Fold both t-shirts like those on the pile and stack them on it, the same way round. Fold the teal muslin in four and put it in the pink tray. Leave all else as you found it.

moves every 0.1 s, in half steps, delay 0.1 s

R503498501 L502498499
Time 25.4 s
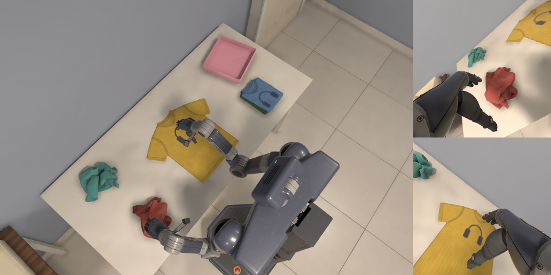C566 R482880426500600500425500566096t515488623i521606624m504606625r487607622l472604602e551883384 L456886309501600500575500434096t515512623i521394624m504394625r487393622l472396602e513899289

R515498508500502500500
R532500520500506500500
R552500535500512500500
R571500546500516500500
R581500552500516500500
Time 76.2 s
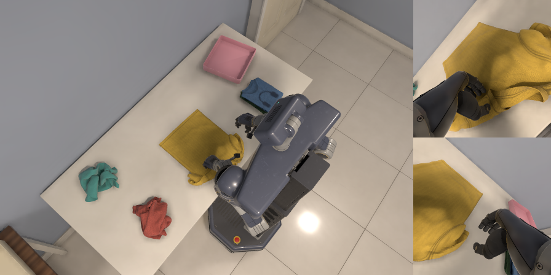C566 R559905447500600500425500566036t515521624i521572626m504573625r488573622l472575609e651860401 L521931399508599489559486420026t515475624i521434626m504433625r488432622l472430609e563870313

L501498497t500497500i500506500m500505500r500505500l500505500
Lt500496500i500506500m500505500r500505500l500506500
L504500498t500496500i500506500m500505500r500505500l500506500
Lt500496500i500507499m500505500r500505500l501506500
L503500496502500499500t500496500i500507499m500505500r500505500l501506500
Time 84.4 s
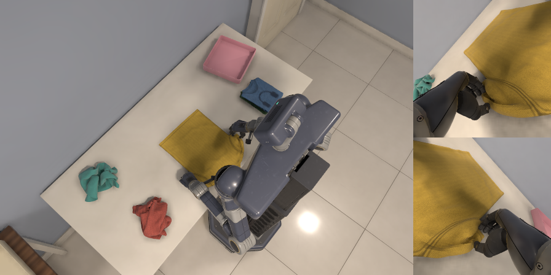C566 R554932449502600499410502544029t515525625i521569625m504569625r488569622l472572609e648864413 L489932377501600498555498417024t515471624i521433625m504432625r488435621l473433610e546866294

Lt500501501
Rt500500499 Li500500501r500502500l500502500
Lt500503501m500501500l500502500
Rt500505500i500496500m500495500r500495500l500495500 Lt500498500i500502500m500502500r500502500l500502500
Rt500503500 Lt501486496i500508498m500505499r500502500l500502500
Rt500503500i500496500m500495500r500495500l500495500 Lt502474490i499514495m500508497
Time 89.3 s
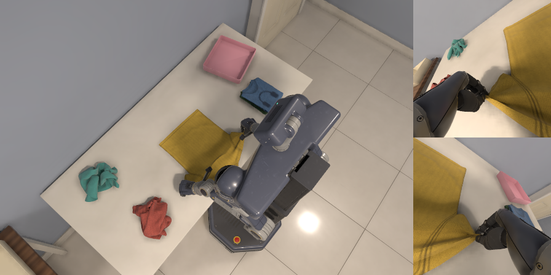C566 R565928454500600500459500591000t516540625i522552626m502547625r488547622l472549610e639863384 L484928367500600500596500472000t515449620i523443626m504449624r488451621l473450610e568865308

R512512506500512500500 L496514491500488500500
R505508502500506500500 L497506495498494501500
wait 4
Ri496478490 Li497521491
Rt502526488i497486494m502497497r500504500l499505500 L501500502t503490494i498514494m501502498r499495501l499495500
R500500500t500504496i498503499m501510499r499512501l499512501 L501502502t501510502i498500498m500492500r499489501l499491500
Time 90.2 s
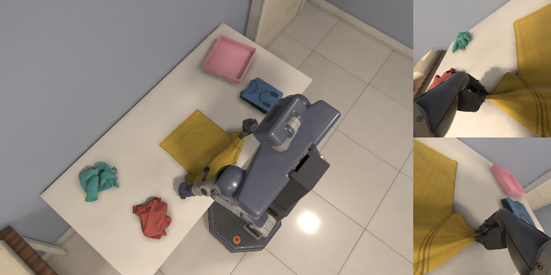C566 R567930455500600500468500595000t516540625i523552626m502547625r488547622l472549610e636863381 L483930365499600500598501480000t514448620i522443626m504448624r488451621l473450610e570866312

Rt499488499i499513499m500519501r499518500l500518500 Lt501524505i499490499m500486501r500485501l500486500
Rt499485500i500511499m501514500r500515500 Lt501527505i498489499m500488501r501490500l500488500
Rt499484501i501513499m501512500r501510499l501506499 Lt501521503m500491501r500492499
R499500498t500494501i500506500m501505500l501504499 Lt500507501r500495499l500494500
Ri500502500
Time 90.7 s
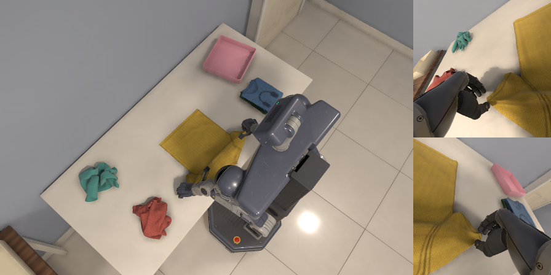C566 R567930455500600500468500595023t515527624i521565625m504565625r487566622l472567610e636863381 L483930365499600499598501480025t515473624i521433625m504434625r488436622l472434610e570866312

Lt500498500i501500500
Rt500501500
L503500501
R499502498
hold
L501502502
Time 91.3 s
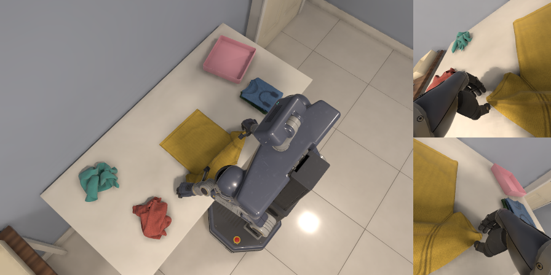C566 R567930455500600500468500595027t515526625i521567625m504568626r488568621l472570609e635863381 L483930365499600499598501480027t515474624i521432625m504432625r488432621l472430610e570866312

R499500498
hold
hold
hold
R501478502500494500500t500497500i500502501m500502500r500502500l500503500 L502476504502506499500t500503500i500498500m500498500r500497500l500497500
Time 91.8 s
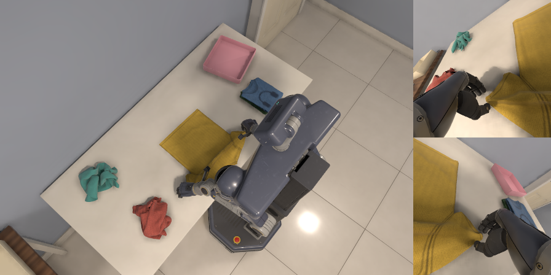C566 R567931455500600500468500595027t515526625i521567625m504568626r488568621l472570609e635863381 L484931366499600500598501480027t515474624i521432625m504432625r488432621l472430610e570866312

R499456503500486500500 L502450513502514499500
R499442503500478500500t500498500i500502500 L502434523500522500500
R500438504500470500500 L501430535500528500500
R500448504501466502500e547484542 L500442547501532502500
R498464505502464504500 L498458556501534502500
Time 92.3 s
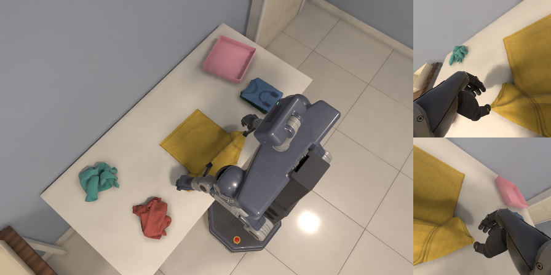C566 R567917455499600500450499587031t515524625i521570625m504570626r488570621l472573609e642861385 L484916372499600501593501462031t515477624i521430625m504430625r488430621l472428610e567866308

R498474505502464504500 L496468564501534502500
R498476505503464501500 L493470572504532503500
R498478505503464501500 L492472580504532503500
R497482504502464504500 L493476586503534501500
R499484503502464504500 L493480590503534501500
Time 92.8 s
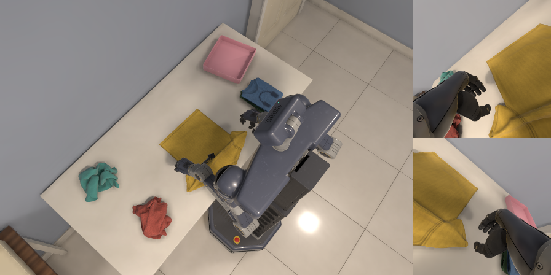C566 R566910457497600502423497564031t515524625i521570625m504570626r488570621l472573609e654855400 L482907392498600503576504435031t515477624i521430625m504430625r488430621l472428610e553875313

R500486504502464504500 L492480593504532503500
R500486504502464504500 L492482595504532503500
R499488503502466504500e522462569 L494486594502532504500
R498490501502466504500e511472550 L498488592502534504500
R498490501502464504500e507478543 L499488589504534503500
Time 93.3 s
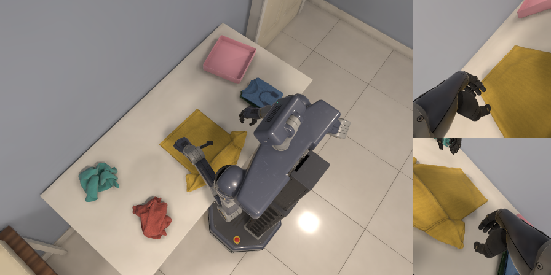C566 R565907458493600501406493534031t515524625i521570625m504570626r488570621l472573609e664845420 L481903418496600505552506415031t515477624i521430625m504430625r488430621l472428610e535883331

R498490501502464504500e503482539 L503490585503532501500
R500490500501464502500e500492531 L506494581503532501500
R501490497501464502500e494504520 L510494580503532501500
R499490498500464504500e491518509 L512496576503532501500
R499490498498464505500e483530502 L514494575503532501500
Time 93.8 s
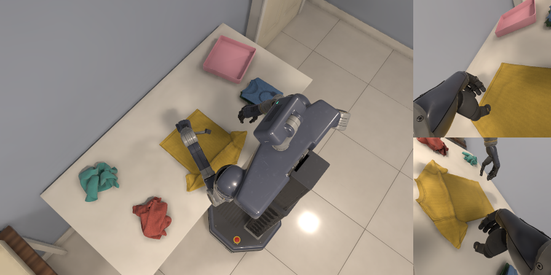C566 R565904459491600500400491500031t515524625i521570625m504570626r488570621l472573609e665842430 L483901442498600507522508403031t515477624i521430625m504430625r488430621l472428610e522882348

R499490498498464505500e478538500 L517496576502532499500
R499492498500464504500e471544501 L517496576502532499500
R499494498499464503500e467548505 L519496575502530499500
R499494498499464503500e468538516 L521496576502530499500
R501494497499462503500 L524498577503532501500
